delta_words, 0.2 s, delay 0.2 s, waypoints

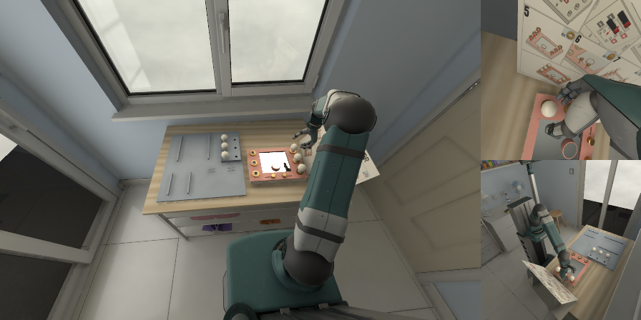R 319 638 628, -54 80 27, 72 60 -33, 51, tips 13 13 124, 24 80 126, 7 80 125. Base. Head -5 52. Camera 1528, 0 79 62, 100 0 0

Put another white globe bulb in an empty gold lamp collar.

R left 100 up 1 away 29 tipaway 9 ccw 35 tipright 5 close 1t502501500i500500500m499499500 B500500500
